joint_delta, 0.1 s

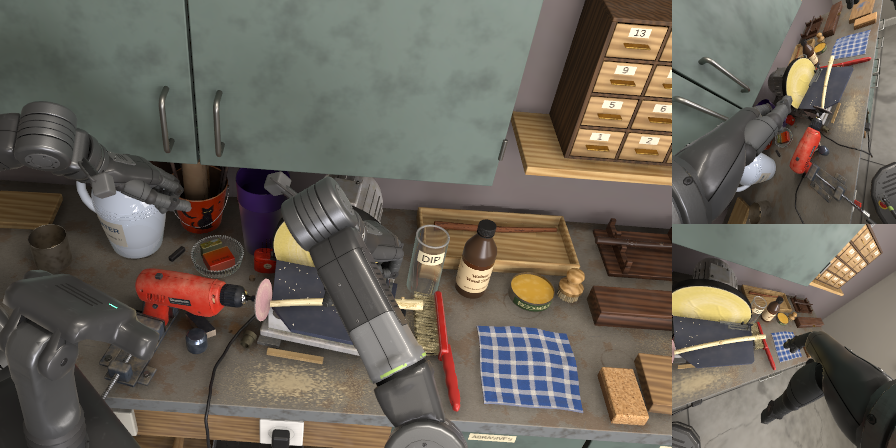R joints 124 22 -70 89 -97 108 -115, 462 -58 369, 0 0 -100, 100 0 0, 96, tips 15 -12 123, 23 106 124, 6 106 125, -10 40 66, -21 39 59. L joints 20 131 39 119 128 -81 47, 285 236 375, 0 0 -100, -100 0 0, 0, tips 64 -96 79, 23 -80 105, 5 -84 111, -14 -80 108, -32 -71 93. Torso joints 250. Camera -86 -521 1119, 54 51 -67, 73 -68 7

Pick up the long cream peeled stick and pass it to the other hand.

R496500496501500490493493t500508501i500488501m500491500r500500500l500500500 L495499504501500502487500t500500500i500500500m500500500r500502498l500501499
